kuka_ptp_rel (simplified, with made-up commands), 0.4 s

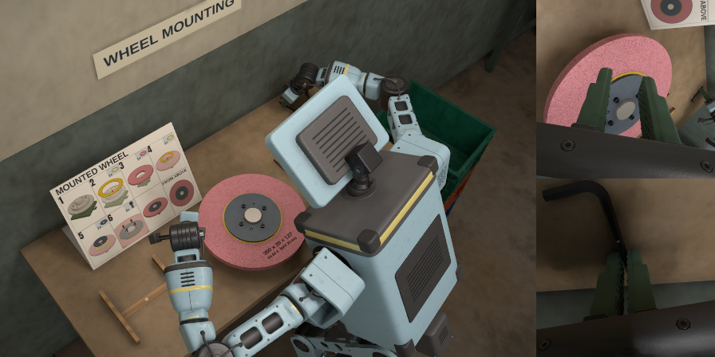R joints 107 56 -89 75 -102 59 -159, 648 -439 15, 37 1 -93, -2 100 0, 6. L joints 133 82 -84 123 -72 70 -102, 452 305 248, 37 -45 -81, 45 -67 58, 26. Torso joints 377. Base. Camera -182 931 1733, 31 -49 -81, -79 -61 6

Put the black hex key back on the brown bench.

R: PTP_REL {A1 0.22, A2 -0.36, A3 -0.18, A4 -0.27, A5 -0.19, A6 0.68, A7 0.05}
R: GRIP(21.7)
